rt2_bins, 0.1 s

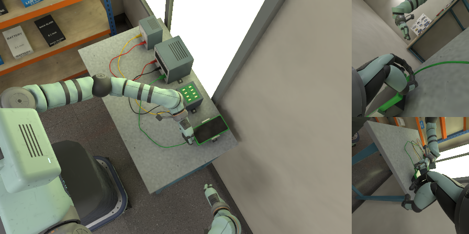R 560 -315 903, 38 4 -93, 0 100 4, 6, tips 15 26 90, 15 53 92, 5 36 62. L 588 -87 842, 0 -45 -90, -12 89 -44, 0, tips 16 -31 90, 17 -44 93, 5 -34 54. Base. Camera 325 -252 1971, 22 24 -94, 87 -48 9

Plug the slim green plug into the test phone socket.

0 128 128 128 128 128 128 236 128 128 128 128 128 128 128 128 128 129 129 128 128 128 128 255 128 128 128 128 128 128 128 128 128 128 128 128
